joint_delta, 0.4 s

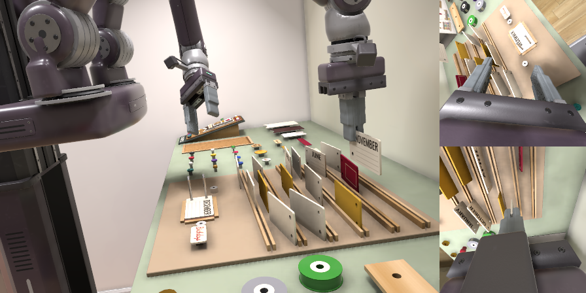R joints 10 34 39 56 0 50 -100, 539 -273 147, 1 0 -100, 100 0 1, 2. L joints -17 12 42 121 101 44 -43, 287 -40 169, -2 -71 -70, -64 55 -54, 70. Torso joints 749. Base. Camera 275 -832 292, 5 97 -23, 99 -9 -12

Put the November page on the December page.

R505434522574574486559498 L499467549471489498342500 T501 B500500500
